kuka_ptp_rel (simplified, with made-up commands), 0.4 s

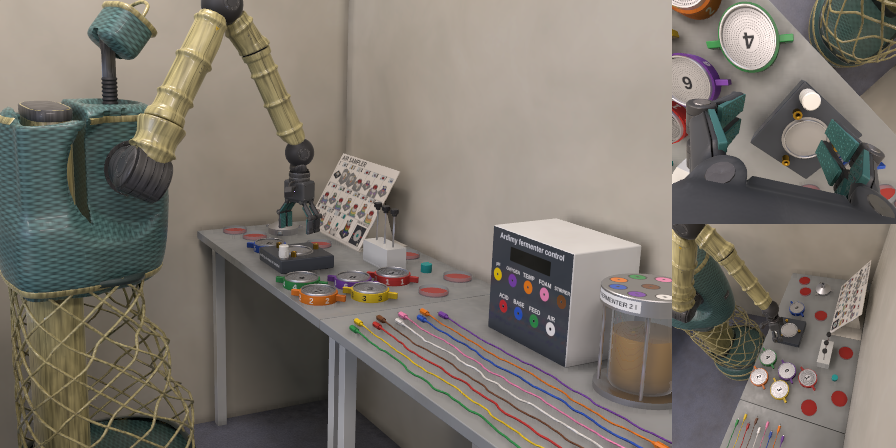R joints 153 -10 4 129 18 -24 150, 567 -151 144, 0 1 -100, -36 93 0, 99. Torso joints 570. Base. Camera -618 -2487 780, 48 85 -23, 87 -49 2

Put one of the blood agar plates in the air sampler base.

PTP_REL {A1 -1.65, A2 4.52, A3 -1.79, A4 -5.38, A5 -9.31, A6 -3.45, A7 -11.70}
SET_torso({t1 1.0})
